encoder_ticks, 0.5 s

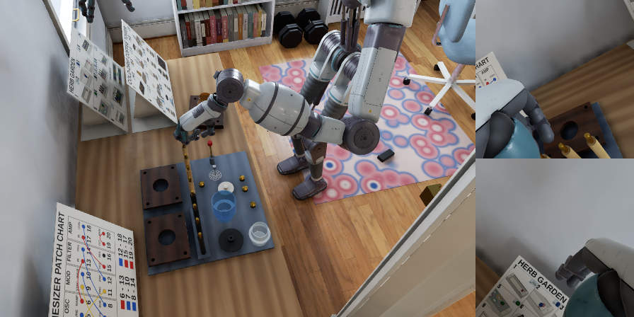R joints 93 45 -71 92 -121 78 -135, 817 -219 463, 0 0 -100, 100 0 0, 119, tips 21 -14 152, 30 130 154, 6 130 155. L joints 35 33 -24 110 23 -83 31, 694 227 207, 3 -1 -100, -100 0 -3, 21, tips 24 -27 133, 26 -83 135, 9 -54 92. Torso joints 557. Base. Camera 881 1011 1162, -24 -55 -80, -91 41 -1
3104,2555,1241,3094,672,2937,515,119,21,-14,152,30,130,154,6,130,155,2447,2421,1777,3298,2313,1106,2395,21,24,-27,133,26,-83,135,9,-54,92,557,0,0,2048

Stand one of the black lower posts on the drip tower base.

3104,2554,1241,3094,672,2938,515,119,21,-14,152,30,130,154,6,130,155,2466,2466,1824,3202,2389,1176,2312,15,24,-32,133,25,-81,135,9,-54,92,557,0,0,2048
